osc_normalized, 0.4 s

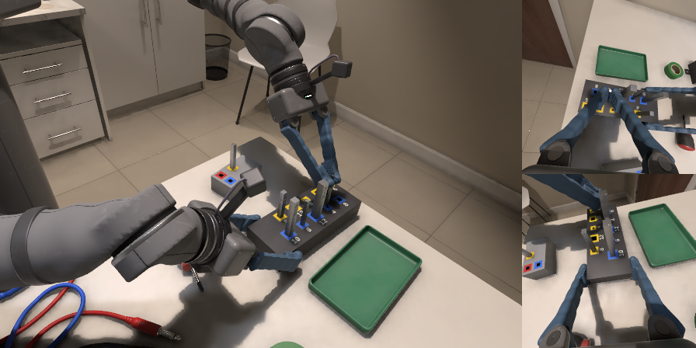R 669 -88 25, 39 66 -64, 86 -51 0, 80. L 731 26 84, 56 -39 -73, -50 -86 8, 2. Camera 735 -448 465, -19 75 -64, 95 30 7

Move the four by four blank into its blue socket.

[0.000, 0.000, 0.000, 0.000, 0.000, 0.000, -0.13, 0.015, -0.029, -0.008, 0.098, 0.033, -0.014, 1.00]
